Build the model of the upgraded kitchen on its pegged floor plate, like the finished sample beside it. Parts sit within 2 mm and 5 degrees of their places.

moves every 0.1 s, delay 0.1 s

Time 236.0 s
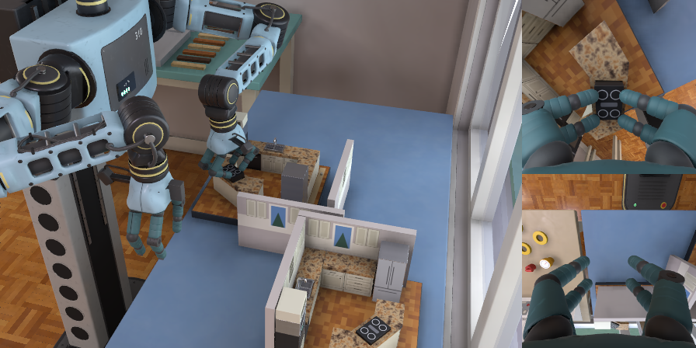C535 R457666441500600500526500596050t519467631i519533631m481533631r481467631e384621420 L482701534507600503422507438022t519519608i519481608m481481608r481519608e504639604

L502503501
L502503501499500503500
L502503501
L501502502
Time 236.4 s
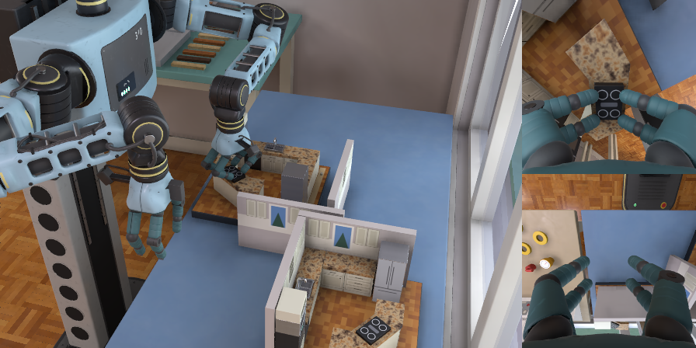C535 R457666441500600500526500596050t519467631i519533631m481533631r481467631e384621420 L483702534499600502422500437022t519519608i519481608m481481608r481519608e503640606

L500502502
hold
hold
L499499501t500498499i500505498m500505497r500495497
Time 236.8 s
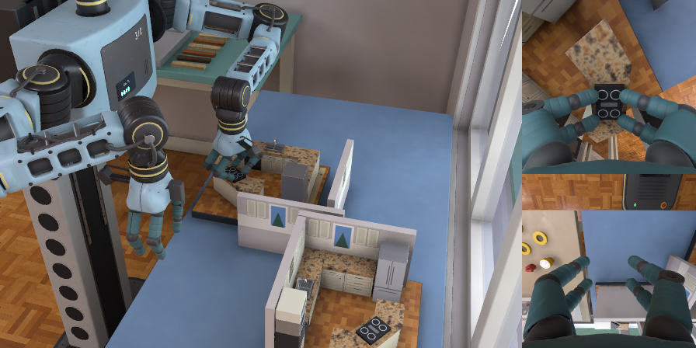C535 R457666441500600500526500596050t519467631i519533631m481533631r481467631e384621420 L483703534499600501422500437022t519519608i519481608m481481608r481519608e503640607

L499498501t500499500i500502499m500502499r500498499
Lt500501500i500499500m500499500r500501500
L500497501t500503500i500496500m500496500r500503500
Lt500504500r500504500
L500496501t500504501i500496501m500496501r500504501
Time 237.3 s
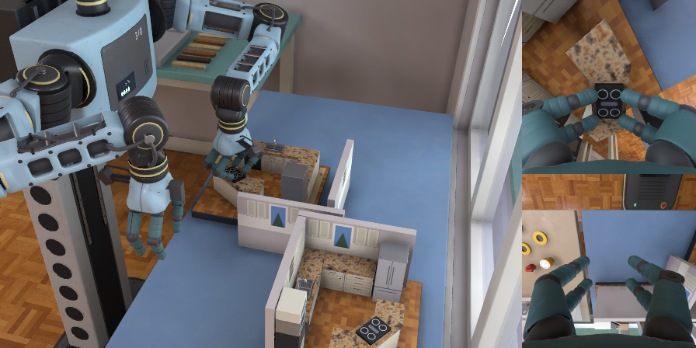C535 R457666441500600500526500596050t519467631i519533631m481533631r481467631e384621420 L483702534499600501422500437024t519520608i519480608m481480608r481520608e503640607

L499493501r500503501
L499488501i500498501m500498501
L499482501
L500478501t500501500
